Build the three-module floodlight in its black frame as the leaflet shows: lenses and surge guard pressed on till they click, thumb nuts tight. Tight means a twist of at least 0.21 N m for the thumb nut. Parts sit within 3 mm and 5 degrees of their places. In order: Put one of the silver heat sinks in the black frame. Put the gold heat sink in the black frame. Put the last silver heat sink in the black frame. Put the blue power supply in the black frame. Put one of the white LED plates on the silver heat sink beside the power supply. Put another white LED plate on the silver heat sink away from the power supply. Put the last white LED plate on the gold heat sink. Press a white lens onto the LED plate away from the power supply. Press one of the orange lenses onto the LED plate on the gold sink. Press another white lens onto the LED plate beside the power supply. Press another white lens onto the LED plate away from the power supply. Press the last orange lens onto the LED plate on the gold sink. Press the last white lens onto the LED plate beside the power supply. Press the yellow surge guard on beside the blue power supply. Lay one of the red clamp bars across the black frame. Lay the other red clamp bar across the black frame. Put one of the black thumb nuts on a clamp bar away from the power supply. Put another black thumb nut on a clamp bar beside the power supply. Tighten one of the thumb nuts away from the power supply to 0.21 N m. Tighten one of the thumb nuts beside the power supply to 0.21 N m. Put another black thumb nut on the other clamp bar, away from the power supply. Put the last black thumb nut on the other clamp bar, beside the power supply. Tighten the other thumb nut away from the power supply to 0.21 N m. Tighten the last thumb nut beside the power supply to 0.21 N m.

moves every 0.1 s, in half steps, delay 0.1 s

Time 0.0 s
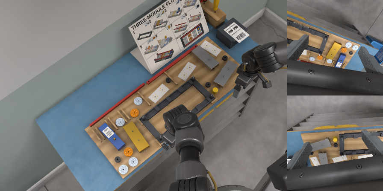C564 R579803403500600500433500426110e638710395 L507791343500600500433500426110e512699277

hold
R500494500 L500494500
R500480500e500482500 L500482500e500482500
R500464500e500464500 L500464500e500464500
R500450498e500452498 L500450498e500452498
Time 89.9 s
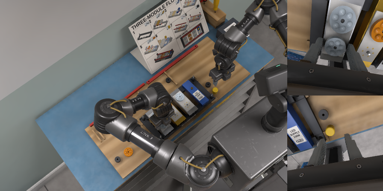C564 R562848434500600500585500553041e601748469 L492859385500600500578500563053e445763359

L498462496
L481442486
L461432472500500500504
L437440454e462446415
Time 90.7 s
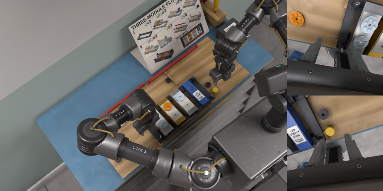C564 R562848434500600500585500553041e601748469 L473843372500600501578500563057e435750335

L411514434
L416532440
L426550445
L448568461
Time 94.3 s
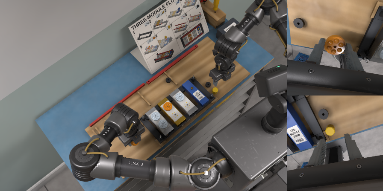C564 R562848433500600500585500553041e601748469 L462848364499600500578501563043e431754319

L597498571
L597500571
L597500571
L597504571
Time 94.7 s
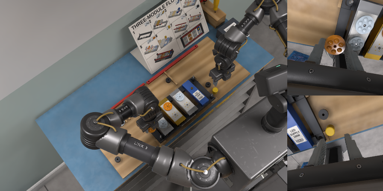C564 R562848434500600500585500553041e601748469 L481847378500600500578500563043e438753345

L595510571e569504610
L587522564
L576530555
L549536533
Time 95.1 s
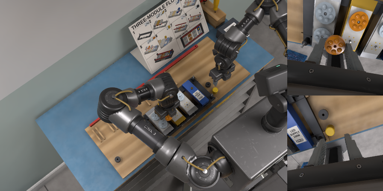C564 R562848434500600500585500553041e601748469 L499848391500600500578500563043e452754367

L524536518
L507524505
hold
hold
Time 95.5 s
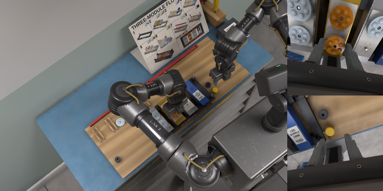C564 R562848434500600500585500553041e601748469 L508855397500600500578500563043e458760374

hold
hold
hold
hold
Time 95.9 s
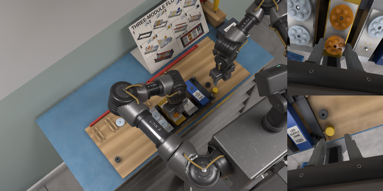C564 R562848434500600500585500553041e601748469 L508855397500600500578500563043e458760374

L498504500500498500500
L498510500
L498516500
L498520500
L498522500
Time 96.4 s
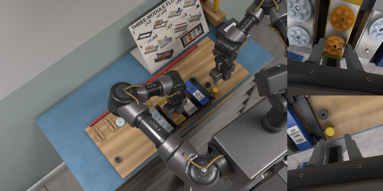C564 R562848434500600500585500553041e601748469 L507857397500600500577500563043e458762374

L498518500
L498518500
hold
L498510500
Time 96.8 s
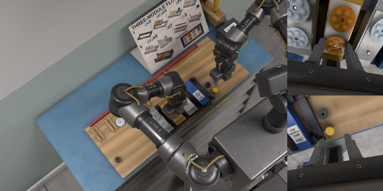C564 R563848433500600500585500553041e601748469 L508859397500600500577500563043e458763374

L498500500
L498496500
L498492500
hold
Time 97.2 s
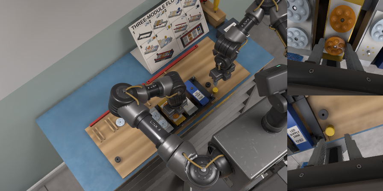C564 R562848434500600500585500553041e601748469 L508859397500600500577500563043e458764374

L500494500500500500500
L500496500
hold
hold
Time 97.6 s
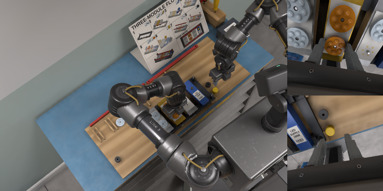C564 R562848434500600500585500553041e601748469 L507858397500600500577500563043e458763374

L500502500
L500508500500500500510
hold
hold
hold
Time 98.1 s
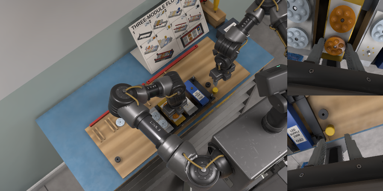C564 R562848433500600500585500553041e601748469 L507859397500600500577500563052e458764374

L500496500
L500480498
L494460499500502500500
L472440499500510500500e484442477
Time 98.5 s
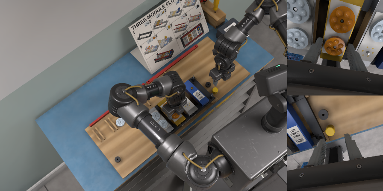C564 R562848434500600500585500553041e601748469 L507858397501600500577500563053e458763374

L443428498500520500504
L415440494500536500500
L395460492500552500500
L385480491500562500500
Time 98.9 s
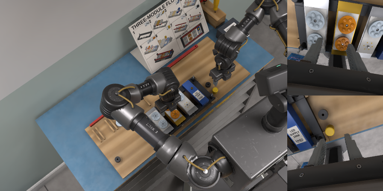C564 R563848434500600500585500553041e601748469 L497845397500600500586500552057e452751366

L383492491500564500500
L381498492500568500500
L379500492500570502500
L383506491500568502500e477492448
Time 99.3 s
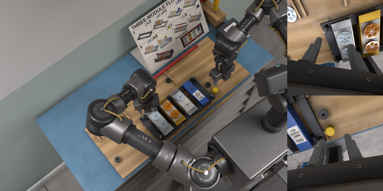C564 R562848434500600500585500553041e601748469 L473843396501600500600499510057e442749350

L385512491500562502500e482496458
L389528493500558500500e485508467
L403546493500552500500
L431568495500534502500
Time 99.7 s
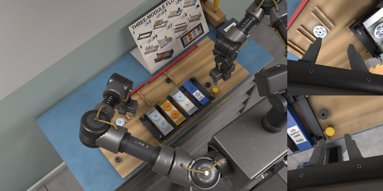C564 R562848434500600500585500553041e601748469 L450845394500600500594500466057e438749341

L460578498
L484570500
L496550500
L502526500
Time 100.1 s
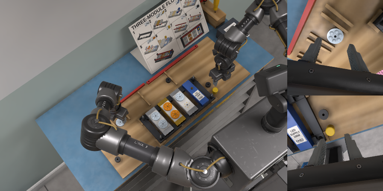C564 R562848434500600500585500553041e601748469 L439859393500600499588500452057e437757342

hold
hold
hold
hold
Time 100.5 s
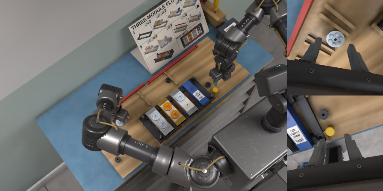C564 R562848434500600500585500553041e601748469 L439863393499600500588500452057e437759342

L502514502
L502528504502500498500
L502534502
L500530500
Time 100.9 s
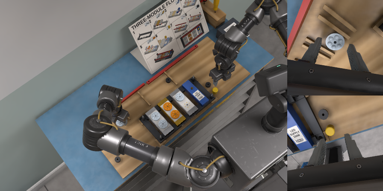C564 R562848434500600500585500553041e601748469 L440866394500600500588500452057e437761343

L500518500
L502510500500502500460
L502502500500502500460
L500502500500500500460
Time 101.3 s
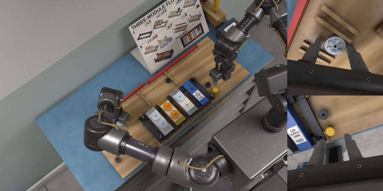C564 R562848434500600500585500553041e601748469 L440870394501600500588500452057e437764343

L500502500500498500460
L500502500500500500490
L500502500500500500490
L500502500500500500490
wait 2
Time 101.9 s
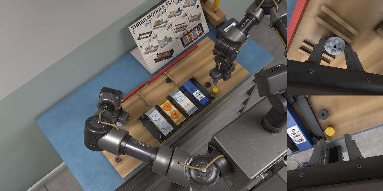C564 R562848434500600500585500553041e601748469 L440870394501600500588500452043e437764344

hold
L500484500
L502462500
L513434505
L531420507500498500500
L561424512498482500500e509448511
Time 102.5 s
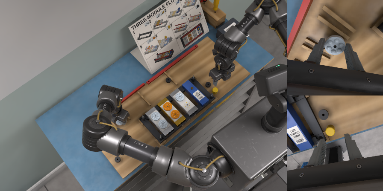C564 R562848434500600500585500553041e601748469 L440865394501600501588500452044e437760342

L588442515498464500500
L604466520498456500500
L611482523500456500500
L613496523500454500500
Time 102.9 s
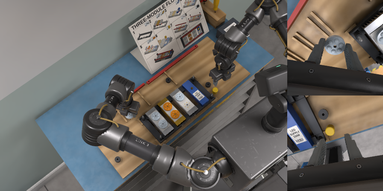C564 R562848434500600500585500553041e601748469 L456850397500600501596500471043e439753346

L613500521500448498500
L613500521500446498500
L615500523500444500500e547506574
L615500523500446500500
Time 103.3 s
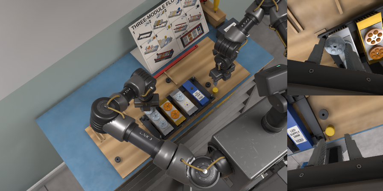C564 R562848434500600500585500553041e601748469 L479850401500600500600500505043e445755358

L613500523498450500500
L613502523500456500500e566510574
L613504523500460500500e580492577
L604510520500462500500e579494569
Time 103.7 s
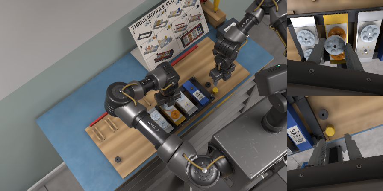C564 R562848434500600500585500553041e601748469 L502850406499600500592501539043e458756374

L592516519500464500500e572510557
L568522513500472498500e548524537
L539524506500484498500
L514516503
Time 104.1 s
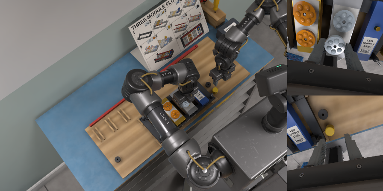C564 R563848434500600500585500553041e601748469 L521853410499600500580501560043e472758385

L502508500500498500500
hold
hold
hold
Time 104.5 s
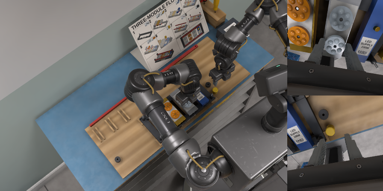C564 R562848434500600500585500553041e601748469 L523855410500600500578500563043e474760387

L500504498502500500500
L500510496
L500516496
L500518500
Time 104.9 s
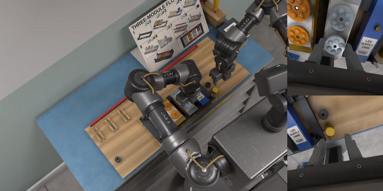C564 R562848434500600500585500553041e601748469 L523856410500600500578500563043e474761386

L500520500
L500518500
L500520500500498500500
hold
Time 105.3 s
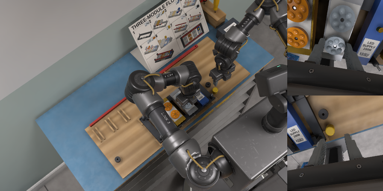C564 R563848433500600500585500553041e601748469 L523858410500600501578500563043e474762387

L500510500
L500500500
L500496500
L500492500
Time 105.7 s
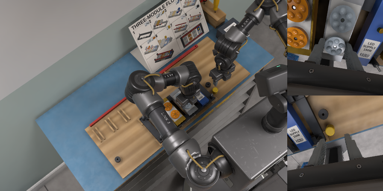C564 R562848434500600500585500553041e601748469 L523859410500600500577500563043e474763387

hold
hold
hold
L500502500
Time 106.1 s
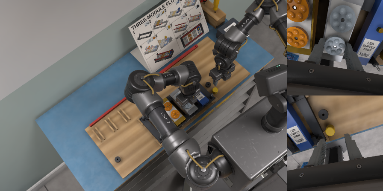C564 R562848434500600500585500553041e601748469 L523858410500600500577500563043e474762386

L500508500500500502510
hold
L500502500
hold
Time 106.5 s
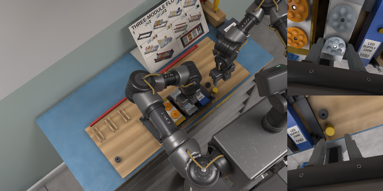C564 R562848434500600500585500553041e601748469 L523859410499600500577500563053e474763387

R498500498 L500496500
R493506493 L498482500
R487516487 L494462499
R485536487 L474440501500494500500
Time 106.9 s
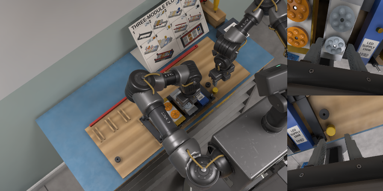C564 R562849433500600500585500553041e600748469 L523857410499600500577501563053e474762387

R487552491e474540497 L450430505500484498468e465438467
R493550495 L420440508500466498500e453430454
R498536498 L400458510500450500500e449446449
R500518500 L388478509500442500500e440478444
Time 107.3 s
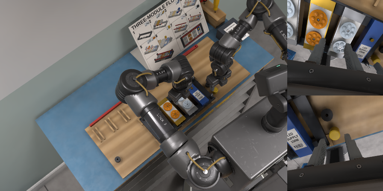C564 R559858431500600500585500553041e595755468 L511845411500600500566500575035e467750381

L384490509500440500500e440498444
L384498509500436500500e449506449
L384500509500432500500e455508452
L384498509500430500500e459508454
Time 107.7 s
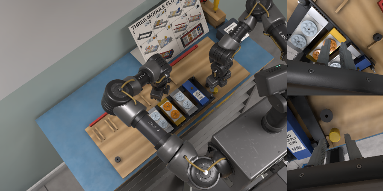C564 R559860431500600500585500553041e595757468 L488843413500600500528500596021e456748370

L384500509500430500500e468512463
L384500509500430502500e475510468
L386502509500434502500
L385508511500438502500
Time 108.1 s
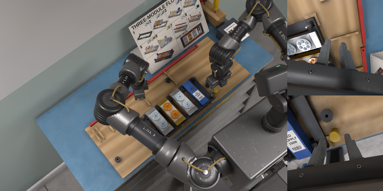C564 R559860431500600500585500553041e595757468 L464843415500600500478500598021e449750362

L391516511500444500500
L396532508500448502500
L410550507502456502500
L440570506502474502500
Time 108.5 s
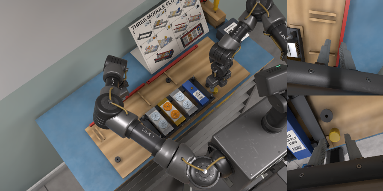C564 R559860431500600500585500553041e595757468 L442847417500600500443500582021e447755360

L466578503
L488568503
L498548502
L502524502
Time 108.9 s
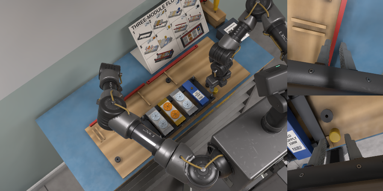C564 R559860431500600500585500553041e595757468 L435861418500600500436500577021e448766363

L502508500
hold
hold
hold
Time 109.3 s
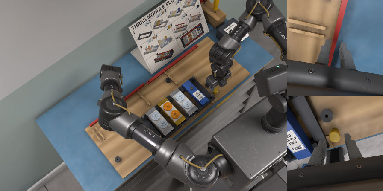C564 R559860431500600500585500553041e595757468 L436863418499600501437499577021e449768363

R500512498
R500524496500502500500
R500530498
R500526500
R500516500
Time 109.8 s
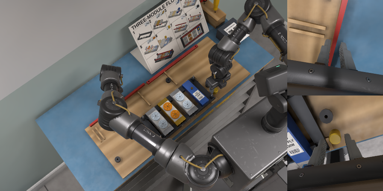C564 R559864431500600500586500552041e594761468 L436863418499600501437499577021e449768363

R500506500500500500460
R500502498
R500504498
hold
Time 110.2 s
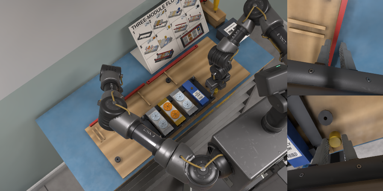C564 R559866431500600500586500552027e594762468 L436863418499600501437499577021e449768363

hold
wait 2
R500486498
R496468498
R480444500500498500500
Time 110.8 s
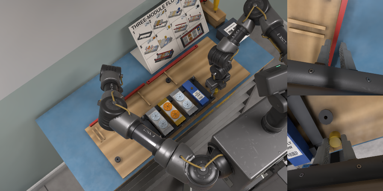C564 R559864431500600500585500552026e594762468 L436863418499600501437499577021e449768363

R460432498500496500500
R431438497500490500500e459444474
R411456497500486500500
R403476495500484500500
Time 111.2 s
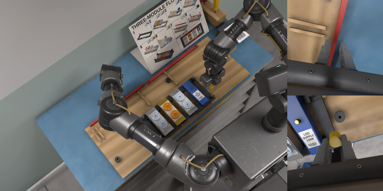C564 R549852431500600500583500556026e591752465 L436863418499600501437499577021e449768363

R411490497500486502500
R431496497
R456498498500496502500
R478500498
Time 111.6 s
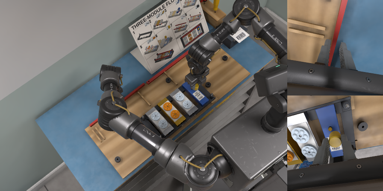C564 R533850430500600500578500562026e579750458 L436863418499600501437499577021e449768363

hold
R500500500
hold
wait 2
R497506506 L500510500498500500500
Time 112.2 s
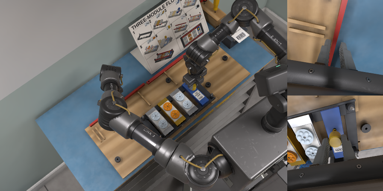C564 R531850430499600500578501563026e577750457 L436863418499600501437499577021e449768363

R491512513 L500520498498498498500
R493516513500498498500 L500526500
R495514507 L500522500500500500500
R498516500 L502514500
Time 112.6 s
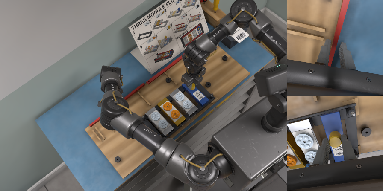C564 R530852432500600500577500563026e577752457 L436867418500600499436501577021e450770364

R500520500 L502506498
R502522500
R502520500
R500518500 L498500502
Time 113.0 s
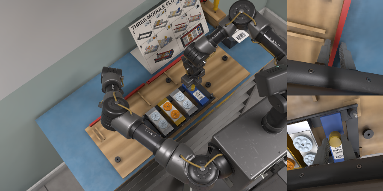C564 R530855432500600500577500563026e576754457 L436868418500600500436500577021e450772365

R500518502500500500500
R500512502
R502504502 L498502502500500500479
R502496502 L498502502
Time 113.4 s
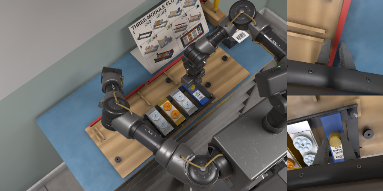C564 R530855432500600500577500563026e576755457 L436868418500600500436500577021e450772365

R502492502 L500502500
R500490500
R500492500
hold
